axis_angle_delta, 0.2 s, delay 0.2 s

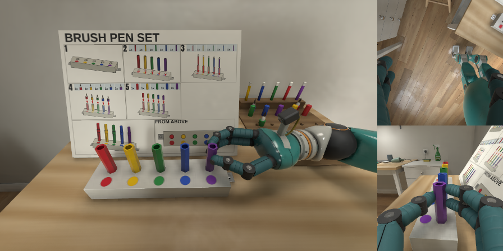R 328 -156 81, 30 95 -2, 95 -30 1, 13, tips 0 -15 145, 12 15 146, -12 15 147. L 314 358 418, 0 -1 -100, 1 -100 1, 126, tips 0 75 145, 12 -74 147, -12 -74 147. Base. Head -24 37. Camera 188 -35 278, 73 -33 -60, -41 -91 0

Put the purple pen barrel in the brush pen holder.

right position: 0.0 0.0 0.0; rotation: -0.79 0.58 -0.19 0.1; gripper: 1.7; thumb: 0.0 -0.3 0.0; index: 0.0 0.2 0.0; middle: 0.0 0.2 0.0
left position: 0.0 0.0 0.0
base: 0.0 0.0 0.0
